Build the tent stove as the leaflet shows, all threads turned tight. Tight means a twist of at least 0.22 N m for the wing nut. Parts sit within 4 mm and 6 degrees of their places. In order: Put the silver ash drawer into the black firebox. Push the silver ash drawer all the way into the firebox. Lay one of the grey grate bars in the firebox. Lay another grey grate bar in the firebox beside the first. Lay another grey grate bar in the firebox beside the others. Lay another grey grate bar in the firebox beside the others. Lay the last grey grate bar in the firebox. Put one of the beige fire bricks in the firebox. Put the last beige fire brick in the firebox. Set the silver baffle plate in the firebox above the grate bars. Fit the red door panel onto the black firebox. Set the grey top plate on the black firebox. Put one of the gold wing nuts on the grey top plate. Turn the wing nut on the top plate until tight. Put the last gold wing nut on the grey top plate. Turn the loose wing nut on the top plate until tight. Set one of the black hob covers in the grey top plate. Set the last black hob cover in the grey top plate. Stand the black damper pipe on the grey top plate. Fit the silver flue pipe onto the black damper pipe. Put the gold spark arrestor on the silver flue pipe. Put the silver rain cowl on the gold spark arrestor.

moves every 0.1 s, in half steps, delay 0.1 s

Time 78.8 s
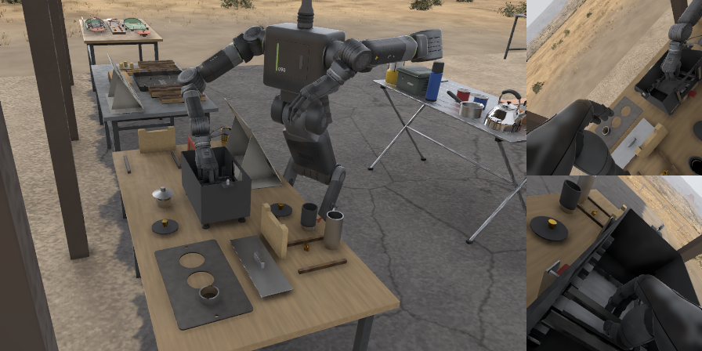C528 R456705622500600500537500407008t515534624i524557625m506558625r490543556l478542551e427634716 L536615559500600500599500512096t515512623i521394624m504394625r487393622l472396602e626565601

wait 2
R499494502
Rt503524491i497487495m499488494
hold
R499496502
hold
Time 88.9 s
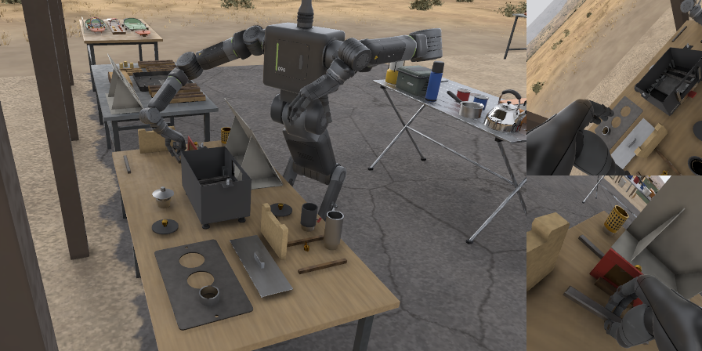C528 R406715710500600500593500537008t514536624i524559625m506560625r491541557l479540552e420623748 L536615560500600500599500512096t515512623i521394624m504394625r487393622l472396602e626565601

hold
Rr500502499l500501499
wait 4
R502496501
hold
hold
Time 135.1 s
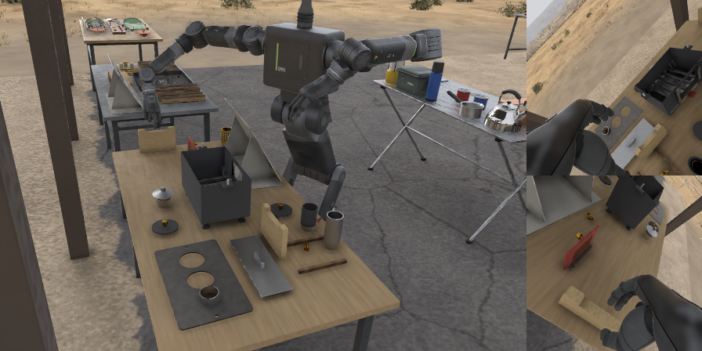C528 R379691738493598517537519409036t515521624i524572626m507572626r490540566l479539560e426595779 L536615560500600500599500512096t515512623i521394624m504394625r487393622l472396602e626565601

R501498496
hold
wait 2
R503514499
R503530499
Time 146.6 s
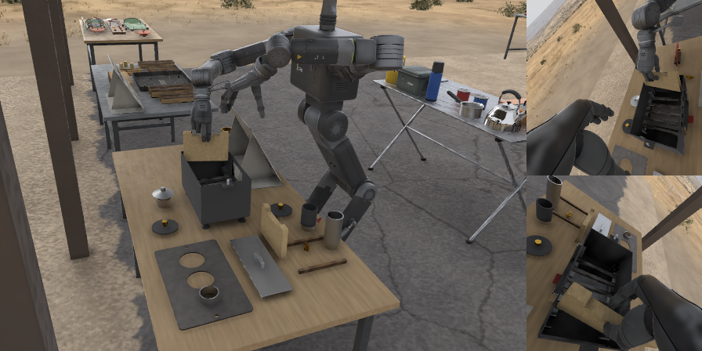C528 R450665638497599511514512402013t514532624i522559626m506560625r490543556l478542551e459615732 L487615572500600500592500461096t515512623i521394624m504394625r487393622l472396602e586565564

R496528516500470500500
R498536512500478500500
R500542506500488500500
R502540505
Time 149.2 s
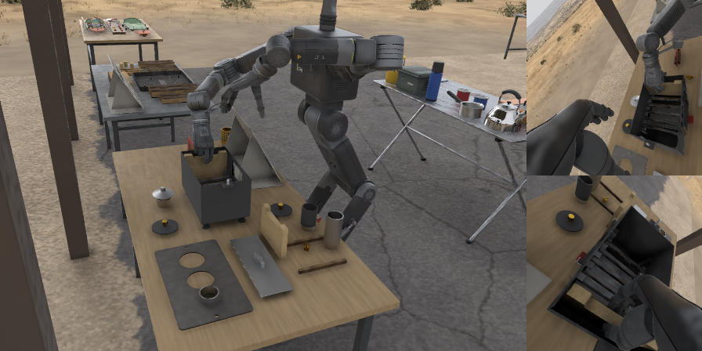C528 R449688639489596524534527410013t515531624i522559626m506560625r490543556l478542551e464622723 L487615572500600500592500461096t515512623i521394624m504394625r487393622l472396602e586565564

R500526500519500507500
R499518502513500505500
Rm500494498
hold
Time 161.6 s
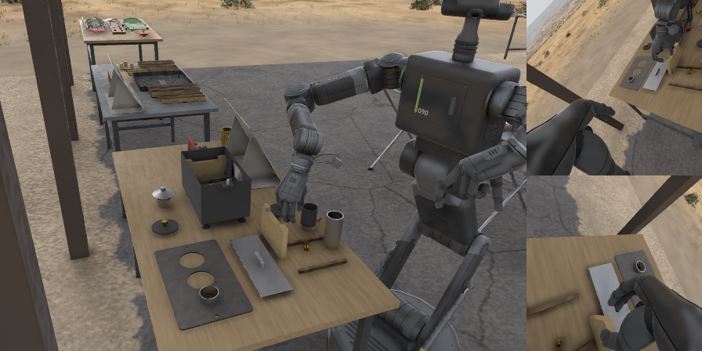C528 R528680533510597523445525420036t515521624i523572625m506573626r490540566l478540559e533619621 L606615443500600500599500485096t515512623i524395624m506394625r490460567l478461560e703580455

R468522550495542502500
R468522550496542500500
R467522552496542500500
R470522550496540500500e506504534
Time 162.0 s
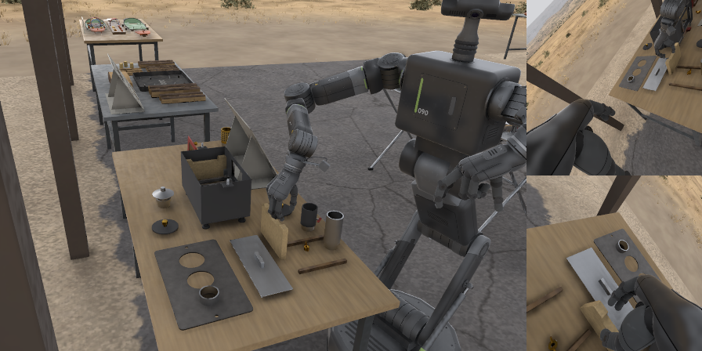C528 R521685542514598516425521437036t515521624i523572625m506573626r490540566l478540559e535621629 L606615443500600500599500485096t515512623i524395624m506394625r490460567l478461560e703580455

R470520549495538502500e507502533
R473518543495534502500e506502528
R483512528497522501500
R493504512
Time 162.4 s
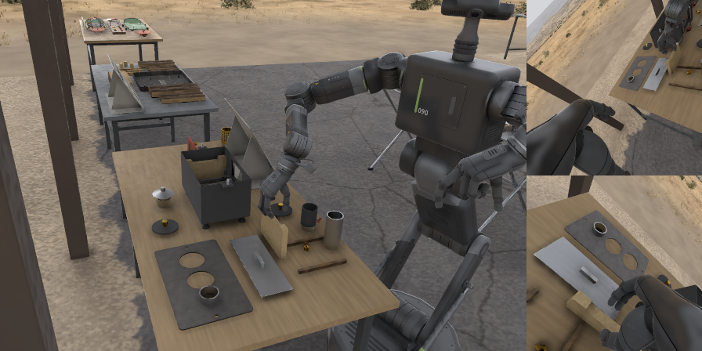C528 R515690551517598509411519458036t515521624i523572625m506573626r490540566l478540559e536622635 L606615443500600500599500485096t515512623i524395624m506394625r490460567l478461560e703579455

R501498503
hold
hold
R500514506498502499500
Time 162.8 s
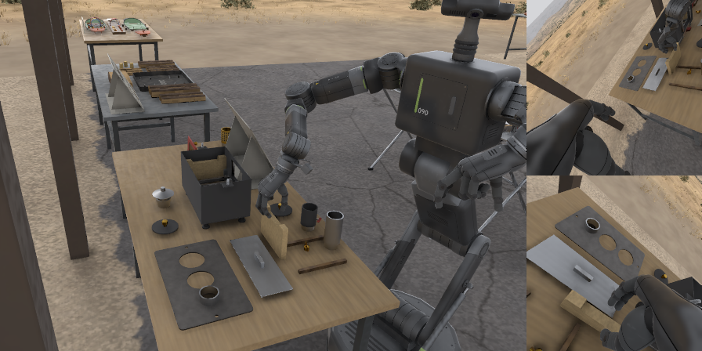C528 R514690552517598508410519462036t515521624i523572625m506573626r490540566l478540559e536622636 L606615443500600500599500485096t515512623i524395624m506394625r490460567l478461560e703579455

R500530511
R502542511
R501542509499502502500
R500538504
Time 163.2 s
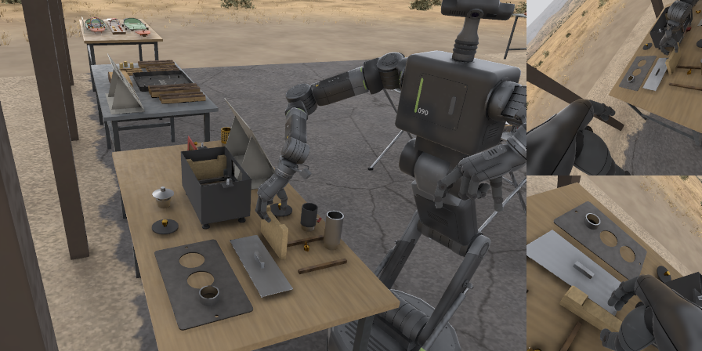C528 R514696553518598507409519462036t515521624i523572625m506573626r490540566l478540559e537624636 L606615443500600500599500485096t515512623i524395624m506394625r490460567l478461560e703579455

R500530504
R501516503
hold
hold
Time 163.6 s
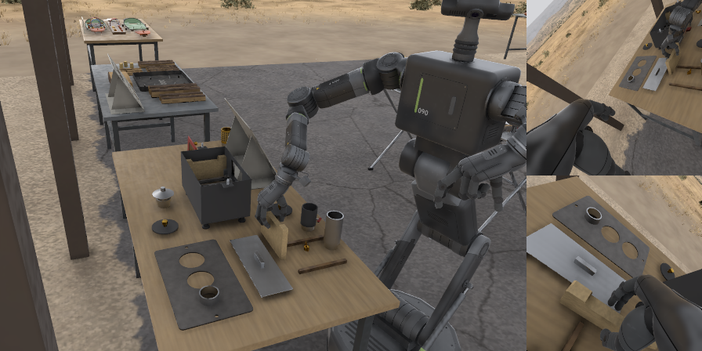C528 R514701554517598507409519463036t515521624i523572625m506573626r490540566l478540559e538627636 L606615443500600500599500485096t515512623i524395624m506394625r490460567l478461560e703579455

R502498501
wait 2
Rt500503500i500498500m500497500
Rt500505500i500495500m500494500
hold
Rt500504500i500495500m500494500
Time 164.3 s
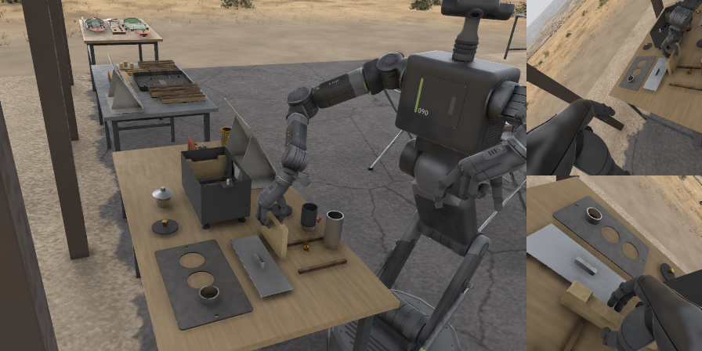C528 R514701553517598507409518463029t515525624i523569625m506568626r490540566l478540559e538627636 L606615443500600500599500485096t515512623i524395624m506394625r490460567l478461560e703579455

Rt500503500i500495500m500494500
Rt500503500i500495500m500494500
Rt500503500i500495500m500494499
Rt500503500i500495500m500494499
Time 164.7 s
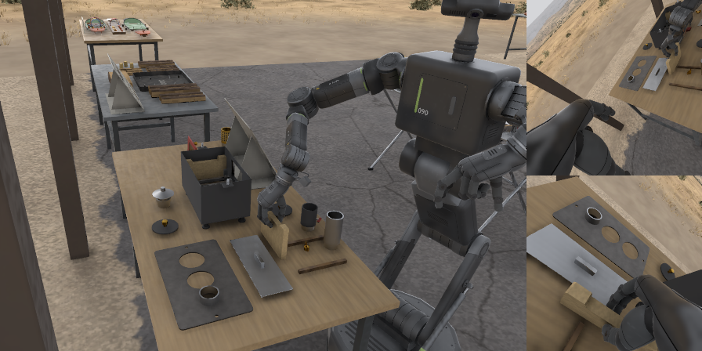C528 R514701553517598507409518463019t515528624i524562625m506561626r490540566l478540559e538627636 L606615443500600500599500485096t515512623i524395624m506394625r490460567l478461560e703579455

Rt500499500i500495500m500499500
hold
Rt501510498i499497499m499496498r500500499l501500499
Rt502520494i499494497m499491496r500500497l501500498
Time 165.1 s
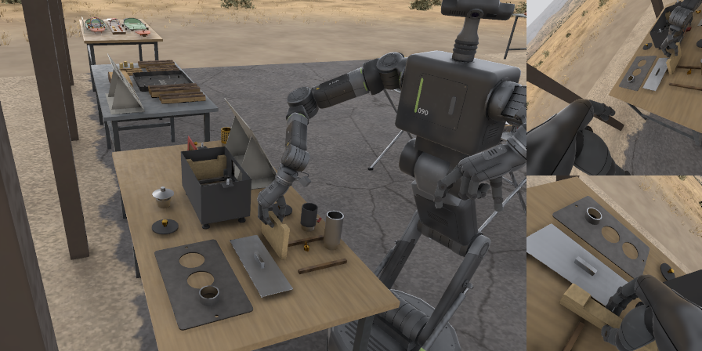C528 R514701553517598507409518463017t515527624i524558626m506560626r490540566l478540559e538627636 L606615443500600500599500485096t515512623i524395624m506394625r490460567l478461560e703579455

Rt502526491i498490495m499489494l501500497
R501496503t502523492m500488495r500500497
R501492503i498488496r500500497l500500498
R499488502m499488495r500500497l500500498
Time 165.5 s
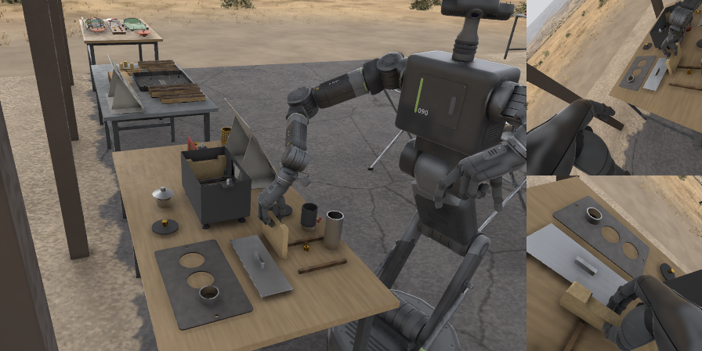C528 R514702554517598507409518463013t515531624i523559625m507559625r490540562l479540556e538627636 L606615443500600500599500485096t515512623i524395624m506394625r490460567l478461560e703579455

R499484502r500500497l500500498
R499474502
R501466503r500501497l500501498
R500458500
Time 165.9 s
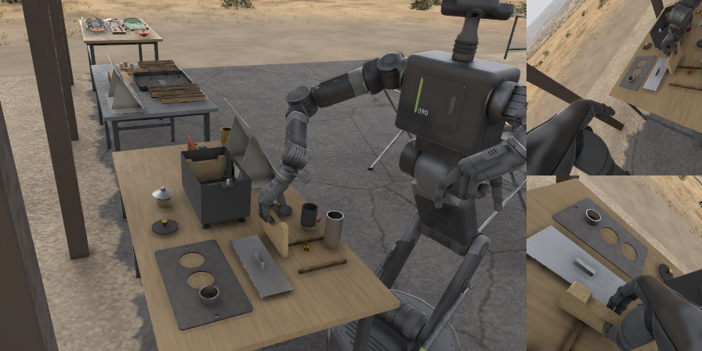C528 R514699554517598507409518463013t515531624i524559625m506559626r491540559l479540554e538626636 L606615443500600500599500485096t515512623i524395624m506394625r490460567l478461560e703579455

R502460501
R500472500m500488494r499501499l500501498
R501488503
hold
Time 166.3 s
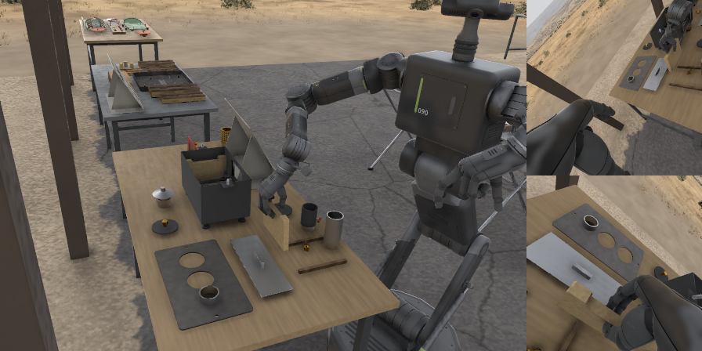C528 R514693553517598507409518463013t515531624i524559625m506559626r490541557l478541552e537624637 L606615443500600500599500485096t515512623i524395624m506394625r490460567l478461560e703579455

Rr500501499
hold
R496484509500506500500
R491460524500518500500e494478515
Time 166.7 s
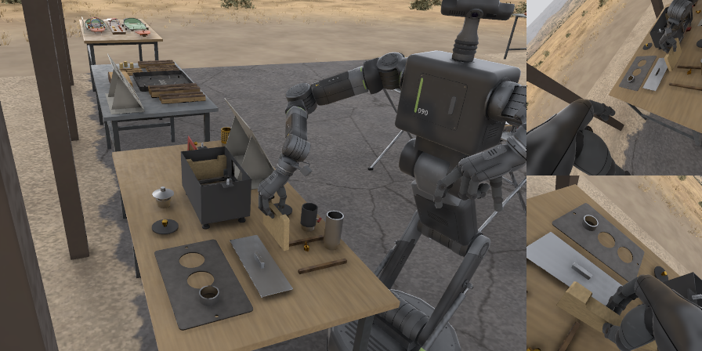C528 R514693554517598507409518463013t515531624i524559625m507559626r490542556l478542551e537624637 L606615443500600500599500485096t515512623i524395624m506394625r490460567l478461560e703579455

R480436540500530500500
R474422546502538501500
R469412548502540501500
R466406545501540503500
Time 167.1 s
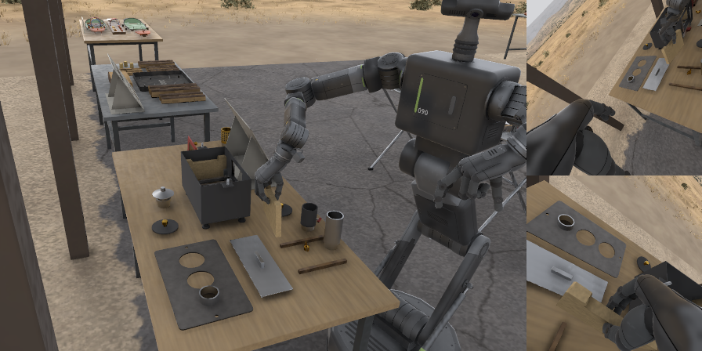C528 R510681560518598504403518483013t515531624i524559625m507559626r490542556l478542551e536619641 L606615443500600500599500485096t515512623i524395624m506394625r490460567l478461560e703579455

R459404544501538503500
R456402541501538503500
R450402541502538501500e490458505
R445406541502538501500e489460500
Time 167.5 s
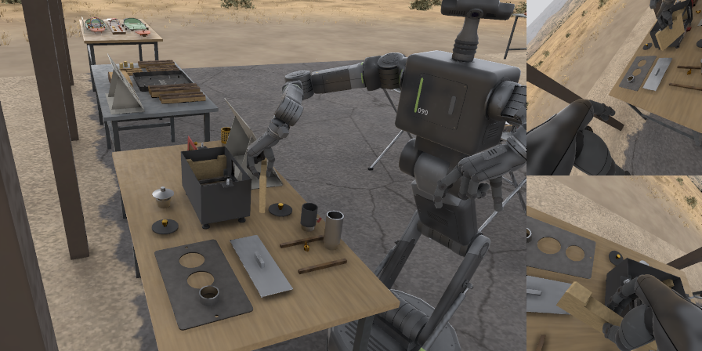C528 R502663568517599499402517508013t515531624i524559625m507559626r490542556l478542551e535613645 L606615443500600500599500485096t515512623i524395624m506394625r490460567l478461560e703579455

R438414543502538501500e491466496
R436428544501538503500e492474493
R431442544501540503500e492476488 L501496503
R429460545501540503500e492482486
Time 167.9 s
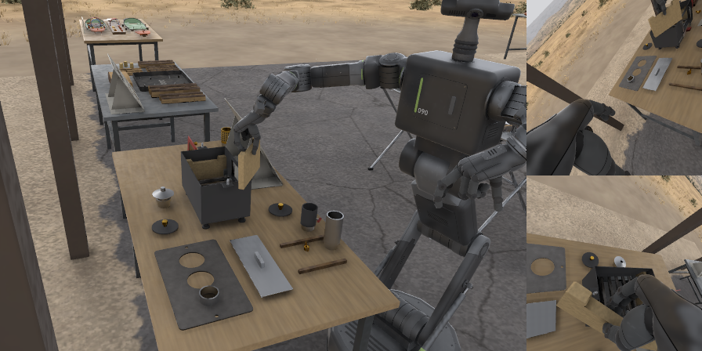C528 R490648576515599496407516533013t515531624i524559625m507559626r490542556l478542551e533606644 L606615443500600500599500485096t515512623i524395624m506394625r490460567l478461560e703579455

R430484548501540503500e493488484
R428506552501538503500
R434524554501538503500
R442538550501534503500
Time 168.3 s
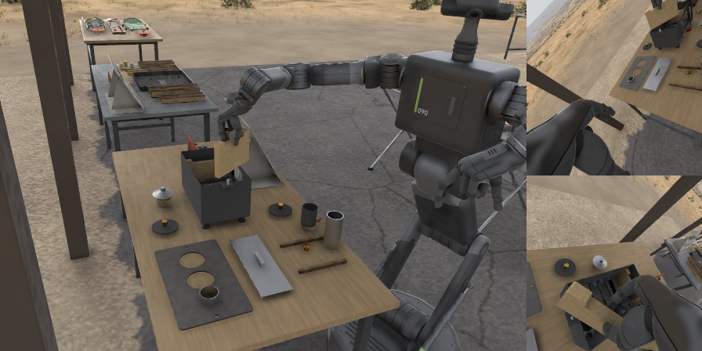C528 R475646585513599493419515557013t515531624i524559625m507559626r490542556l478542551e532603641 L605615443500600500599500485096t515512623i524395624m506394625r490460567l478461560e703579455

R457534539501526503500
R479518520
R495502507
hold
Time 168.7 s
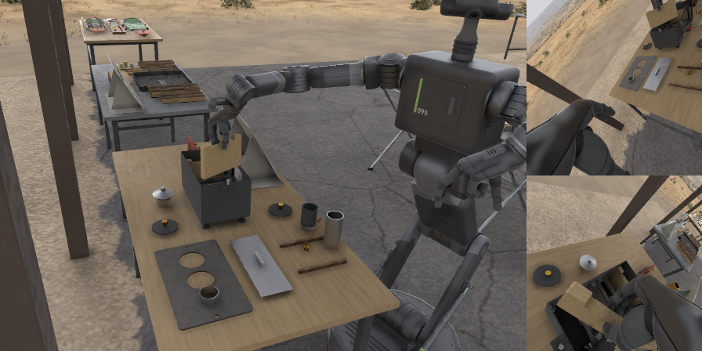C528 R467652591511599491428514568013t515531624i524559625m507559626r490542556l478542551e532605639 L605615443500600500599500485096t515512623i524395624m506394625r490460567l478461560e703580455

hold
hold
hold
R503496499
hold
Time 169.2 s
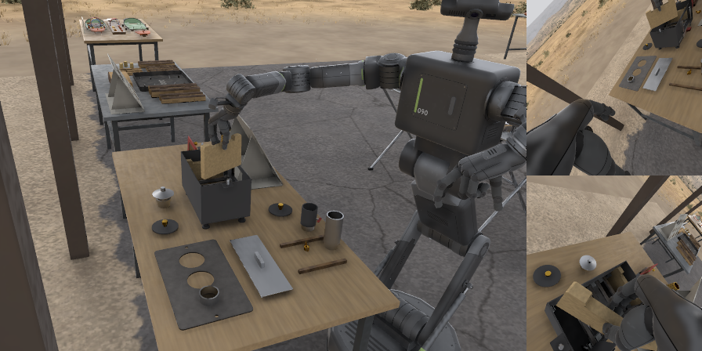C528 R468652591511599491428514568013t515531624i524559625m507559626r490542556l478542551e532605639 L605615443500600500599500485096t515512623i524395624m506394625r490460567l478461560e703580455

Rm499487493
hold
hold
R502506501500502500500
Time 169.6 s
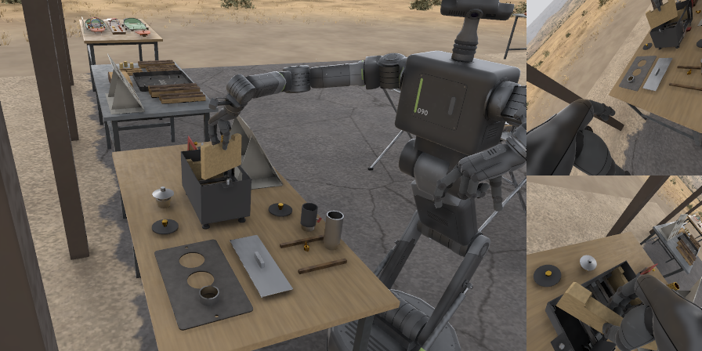C528 R468652591511599492428514568013t515531624i524558625m508559625r490542556l478542551e532605639 L605615443500600500599500485096t515512623i524395624m506394625r490460567l478461560e703580455

R504520500
R504534500499504502500
R504538500499506502500
R506536496500514500500
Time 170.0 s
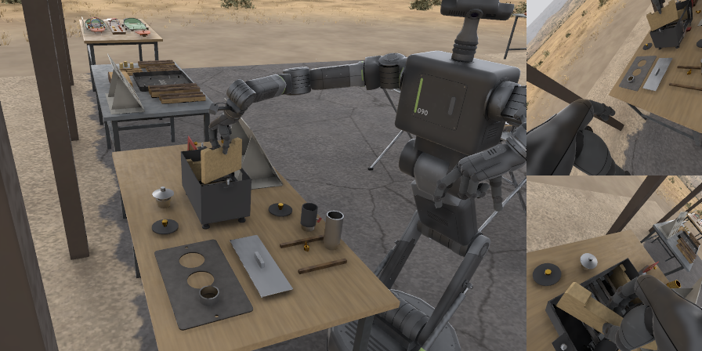C528 R468657590510599491429513569013t515531624i524558625m508559625r490542556l478542551e532607639 L605615443500600500599500485096t515512623i524395624m506394625r490460567l478461560e703580455

R507530492500522500500
R507524488500532500500
R508522486500536500500
R510522485500538500500
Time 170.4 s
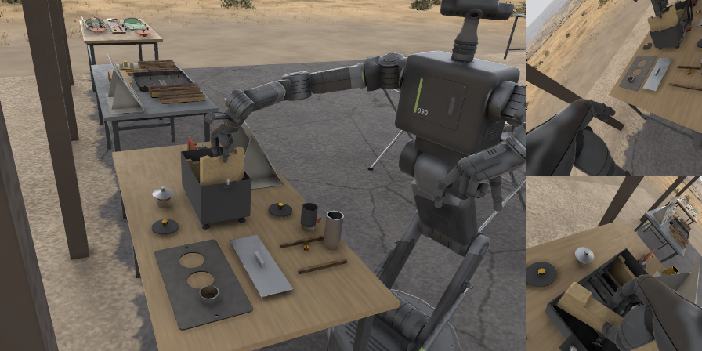C528 R469663589509599490442513580013t515531624i524558625m508559625r490542556l478542551e532610635 L605615443500600500599500485096t515512623i524395624m506394625r490460567l478461560e703580455

R510522487500536500500
R506528490500532500500
R505534493500524500500
R503542497e502512477
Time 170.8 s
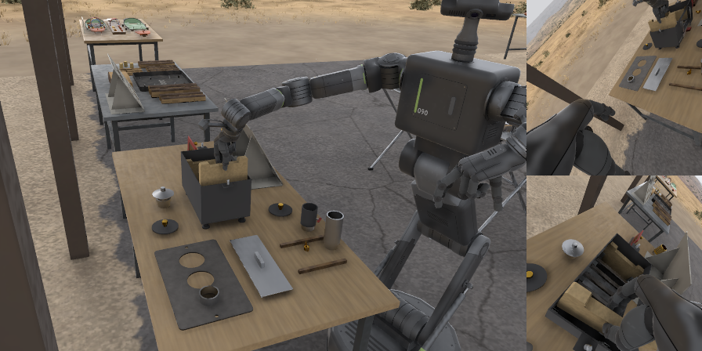C528 R470669586506599488461513591013t515531624i524558625m508559625r490542556l478542551e532613626 L606615443500600500599500485096t515512623i524395624m506394625r490460567l478461560e703580455

R503542499e503512486
R501528503e501508492
R504510501500500500500
hold
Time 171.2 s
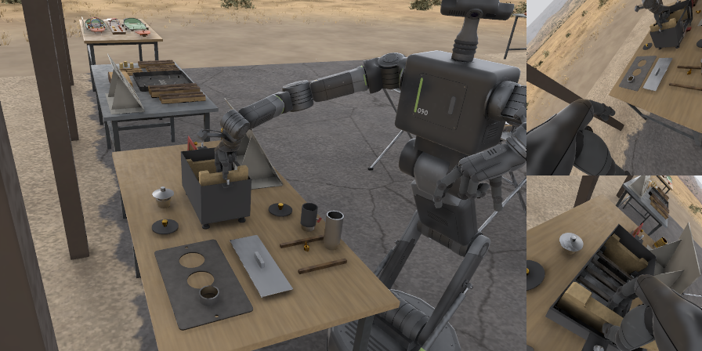C528 R470677585506599488464513593013t515531624i524558625m508559625r490542556l478542551e532616623 L605615443500600500599500485096t515512623i524395624m506394625r490460567l478461560e703579455

hold
hold
R501500503
R501506503497500501500
R503512503t503522492m498487493
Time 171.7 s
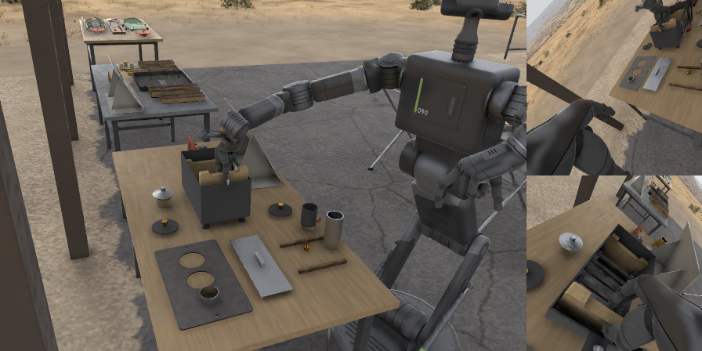C528 R470677585506599488465513593013t515531624i524558625m508559625r490542556l478542551e533616623 L606615443500600500599500485096t515512623i524395624m506394625r490460567l478461560e703579455

R503514503
R504514501
R502512501
R502506501
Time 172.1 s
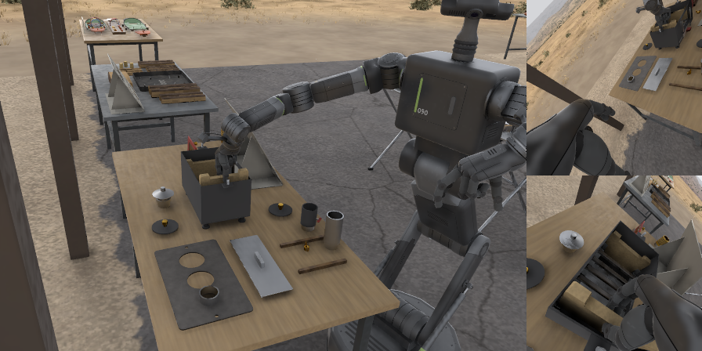C528 R471680586505599487465514592013t516531624i524559625m507558625r490542556l478542551e533618624 L606615443500600500599500485096t515512623i524395624m506394625r490460567l478461560e703579455

hold
hold
hold
R501508503498502499500
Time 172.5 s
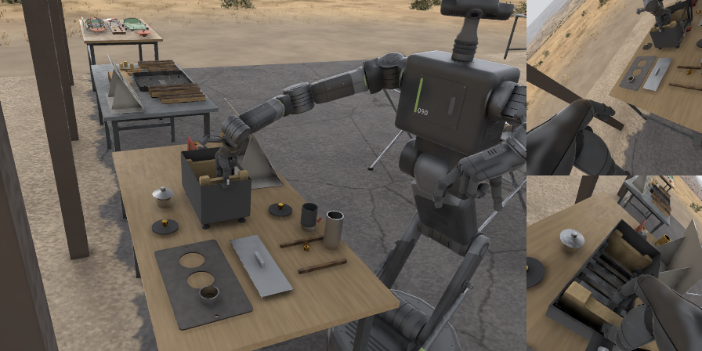C528 R471681586505599487465514592013t516530624i524559625m507558625r490542556l478542551e533618623 L605615443500600500599500485096t515512623i524395624m506394625r490460567l478461560e703579455

R499520504494502498500
R500530506485502494500
R499532508477500493500
R498532510473500492500
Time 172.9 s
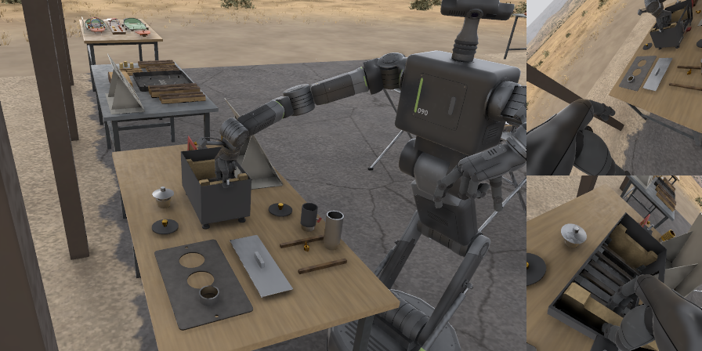C528 R470686586508598481466520592013t516530624i524558625m507559625r490542556l478542551e534620623 L605615443500600500599500485096t515512623i524395624m506394625r490460567l478461560e703579455

R499530508476500491500
R500526504479500492500
R501520503483500493500
R502512501
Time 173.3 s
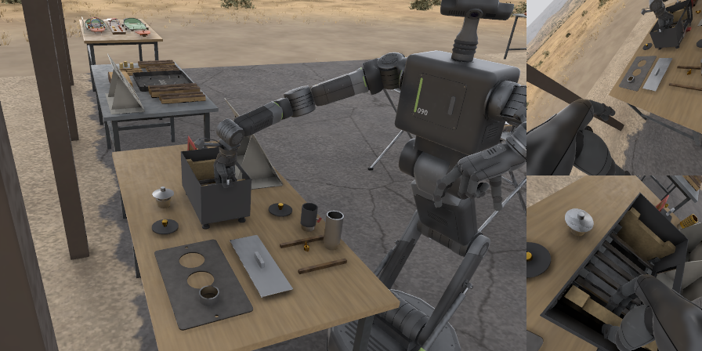C528 R470692587513594467467535588014t516529624i524558625m507558624r490542556l478542551e535622627 L605615443500600500599500485096t515512623i524395624m506394625r490460567l478461560e703579455

R501502498494500500500t503524492i498491497m498488495
hold
hold
hold
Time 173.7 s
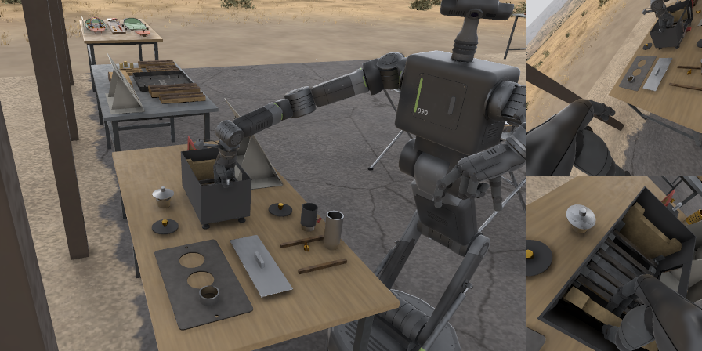C528 R470693587513593465467538587014t515529624i523558625m506558624r490542556l478542551e535623627 L605615443500600500599500485096t515512623i524395624m506394625r490460567l478461560e703579455

Rt502513497i500495499m500494498
Rt501500500i501500500m501500500
Rt500499500i500501500m500501500
Rt500499500i499502500m500502500
Rt500499500i499502500m499502500
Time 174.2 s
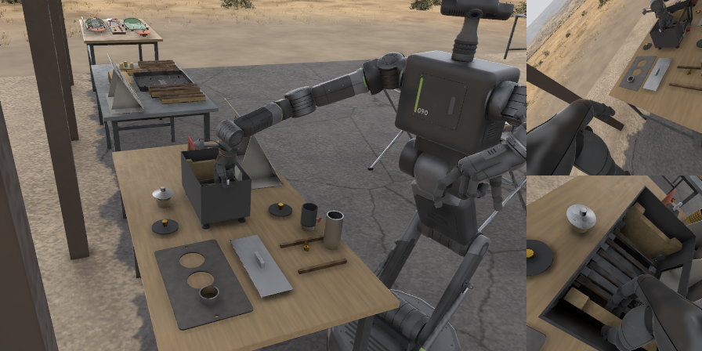C528 R470693586514592464467538586018t515526625i524559626m506559625r490542556l478542551e535623627 L606615443500600500599500485096t515512623i524395624m506394625r490460567l478461560e703579455

R501498503t500498500i500502500m500502500
Rt500498499
hold
R501494503
R501484503t500501500
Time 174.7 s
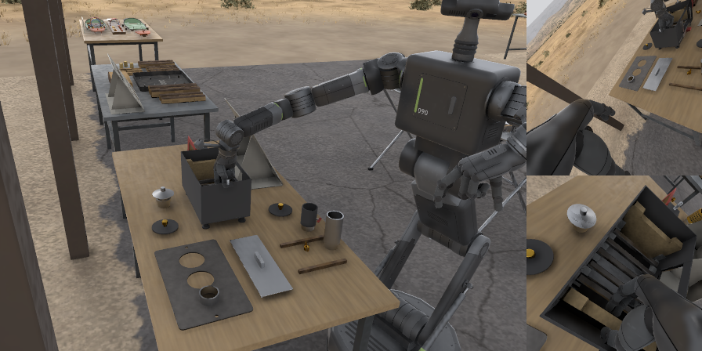C528 R470693586514592464468539586023t515524624i523562626m506562625r490542556l478542551e535623627 L606615443500600500599500485096t515512623i524395624m506394625r490460567l478461560e703579455

R500470504t500501500
R500456506
R498442510t500502500i500502500m500501500r500499502l500499501
R497426514t500503500i500503500m500502500r500497503l501497503e489466524
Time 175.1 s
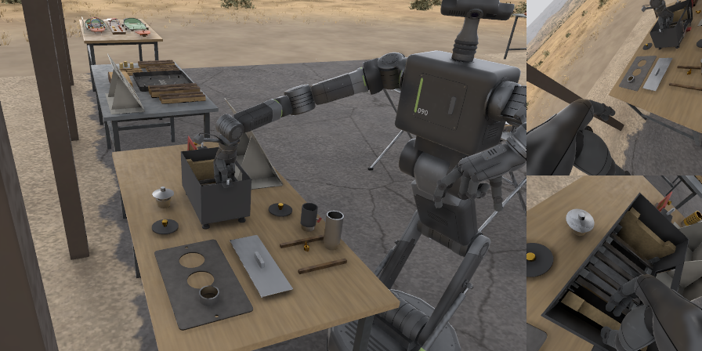C528 R470687587514592464468538586022t515524624i523562626m506562625r490542556l478542551e535621629 L606615443500600500599500485096t515512623i524395624m506394625r490460567l478461560e703579455

R496420516t500503500m500502500r500499506l501498505
R497422514t500502500r500499504
R498442510501498498500t500502500m500501500r500500503l500500502
Rr500500502l500500503
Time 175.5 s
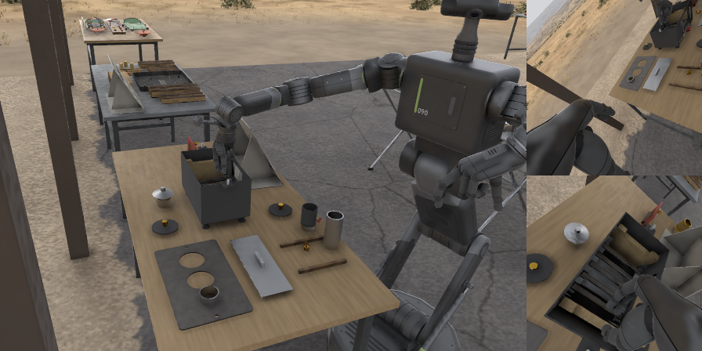C528 R469672590513592464468538586022t515528624i523564626m506564625r490540562l479539556e533615634 L606615443500600500599500485096t515512623i524395624m506394625r490460567l478461560e703580455

Rr500500502
Rr500500502
R501498503r500500502l500500502
Rr500500502
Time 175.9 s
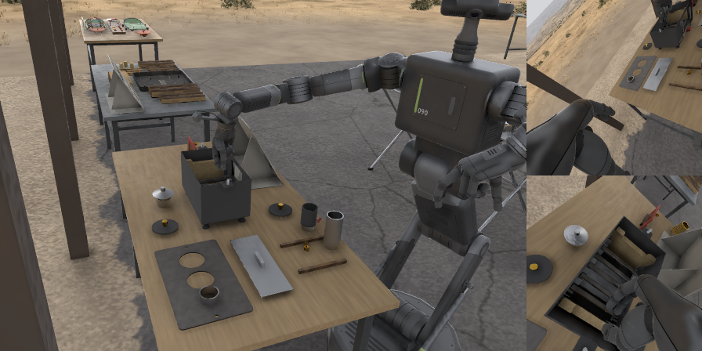C528 R469671590514592465467538586021t515529624i523564626m506565625r490540564l478539558e533614634 L605615443500600500599500485096t515512623i524395624m506394625r490460567l478461560e703580455

hold
hold
R501498503
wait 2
R510480487500488504500t500496500i500504500m500504500
R520464471502474507500
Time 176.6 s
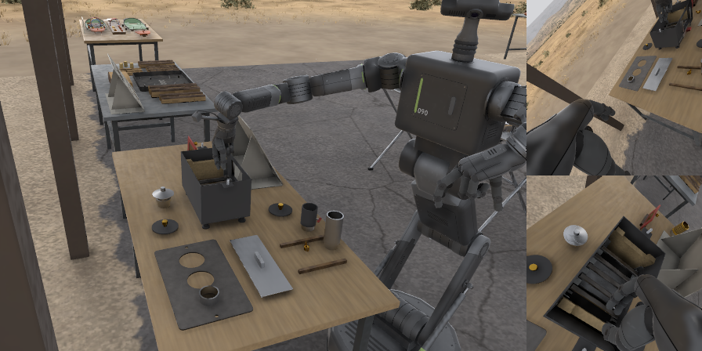C528 R469670590514592464467538586021t515529624i523564626m506565625r490540566l478539560e533614635 L606615443500600500599500485096t515512623i524395624m506394625r490460567l478461560e703580455

R527460457503464510500
R531470452505462510500t500499500
R533484442505462510500
R535496437505460510500
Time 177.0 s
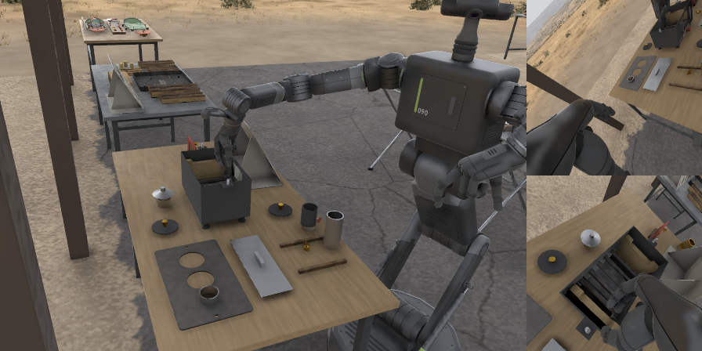C528 R473664583516594469448534578028t515525624i523568626m506568625r490540566l478539560e533613637 L606615443500600500599500485096t515512623i524395624m506394625r490460567l478461560e703580455

R537510433505460508500
R538520431505460510500e499508480
R538530429503462510500
R539538427503460510500
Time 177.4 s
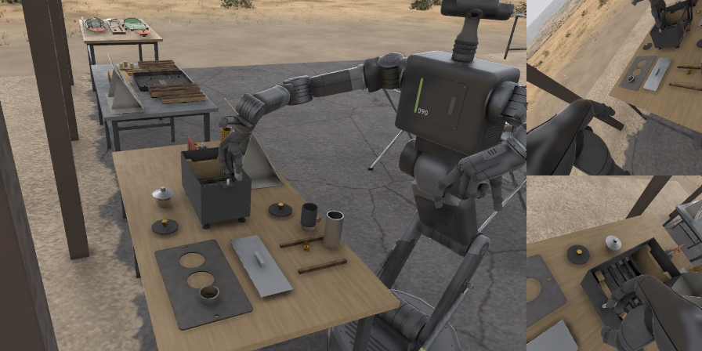C528 R480666571517596477427528563029t515525624i523568626m506568625r490540566l478539560e533614633 L605615443500600500599500485096t515512623i524395624m506394625r490460567l478461560e703580455

R540548425505460510500
R538550425505460510500
R538556425503462510500
R537560426503462510500
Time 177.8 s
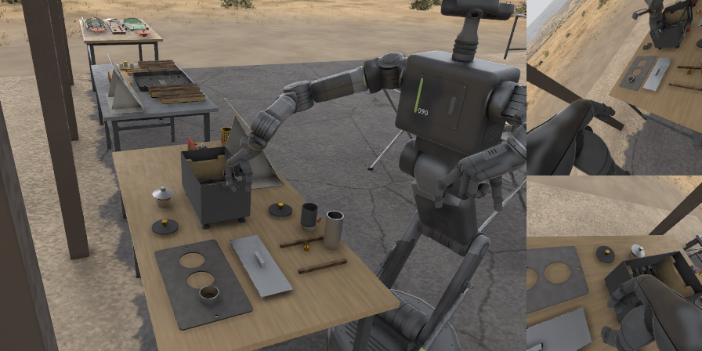C528 R487675556515598484411521542029t515525624i523568626m506568625r490540566l478539560e534619627 L606615443500600500599500485096t515512623i524395624m506394625r490460567l478461560e703579455

R536562430503462510500
R535562432504460512500e510524457
R532560435504460512500e512520458
R530560439504460512500
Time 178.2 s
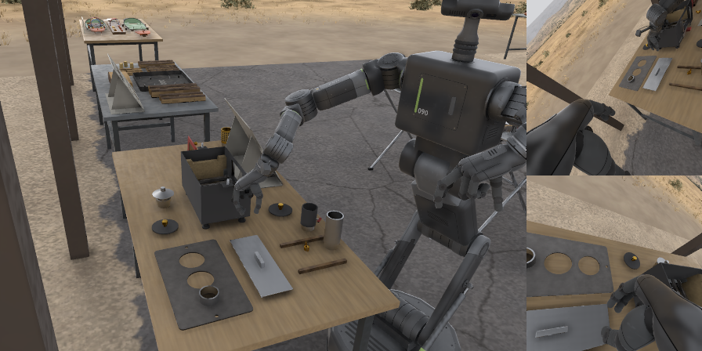C528 R494687542512599490403514517029t515525624i523568626m506569625r490540566l478539560e536625618 L606615443500600500599500485096t515512623i524395624m506394625r490460567l478461560e703580455

R527556446503462510500
R525554452503462510500
R520544460503462510500
R517538466503462510500
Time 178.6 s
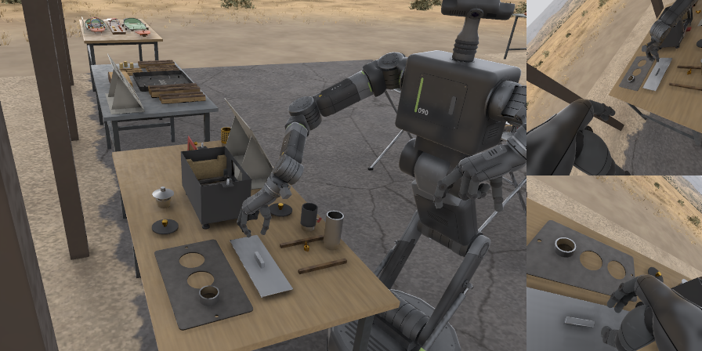C528 R500699531507600496401507491029t515525624i523568626m506569625r490540566l478539560e539629611 L606615443500600500599500485096t515512623i524395624m506394625r490460567l478461560e703579455

R513530477503462510500
R510522485503466510500
R505510493502478507500
hold
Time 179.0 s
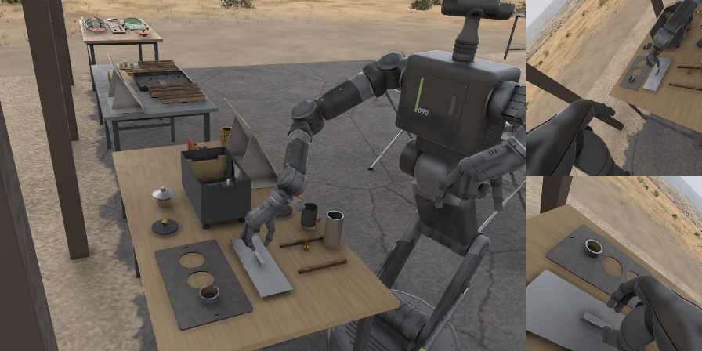C528 R502705525501600499406501466029t515525624i523568626m506569625r490540566l478539560e541631608 L606615443500600500599500485096t515512623i524395624m506394625r490460567l478461560e703579455

hold
hold
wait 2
R497498503
hold
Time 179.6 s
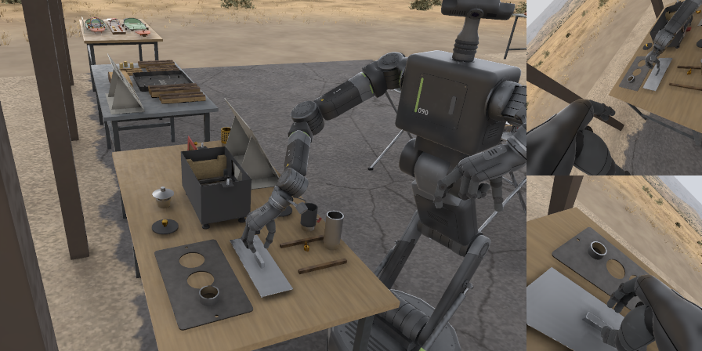C528 R502706525500600500407500463029t515525624i523568626m506569625r490540566l478539560e541632608 L606615443500600500599500485096t515512623i524395624m506394625r490460567l478461560e703579455

hold
hold
R503510503
R504522501
R506534502e507510488
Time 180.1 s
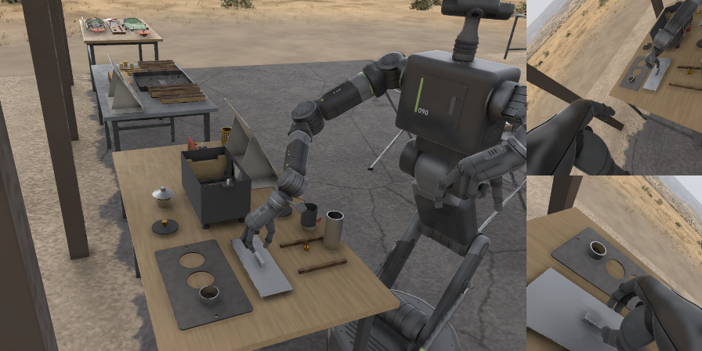C528 R502706525500600500407500463029t515525624i523568626m506569625r490540566l478539560e541632608 L606615443500600500599500485096t515512623i524395624m506394625r490460567l478461560e703579455

R504536501
R503536503
R501532503
R501526503
